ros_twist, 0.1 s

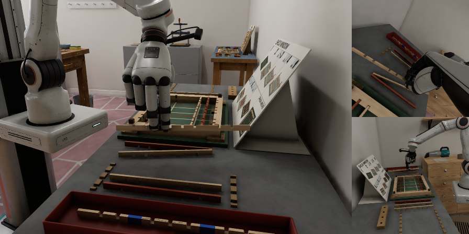R 616 -116 79, 2 -1 -100, 40 -92 2, 1, tips 21 55 176, 34 77 178, 9 78 177, -14 61 79, -31 60 72. Camera 929 -645 314, -43 84 -34, 89 46 0

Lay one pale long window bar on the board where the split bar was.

twist: {linear: {x: -0.091, y: 0.123, z: 0.001}, angular: {x: -0.01, y: -0.02, z: 0.51}}
gripper: {position: 0.000}
thumb: {thumb_x: 0.000, thumb_y: 0.000, thumb_z: 0.000}
index: {index_x: 0.000, index_y: 0.000, index_z: 0.000}
middle: {middle_x: 0.000, middle_y: 0.000, middle_z: 0.000}
ring: {ring_x: 0.000, ring_y: 0.000, ring_z: 0.000}
little: {little_x: 0.000, little_y: 0.000, little_z: 0.000}
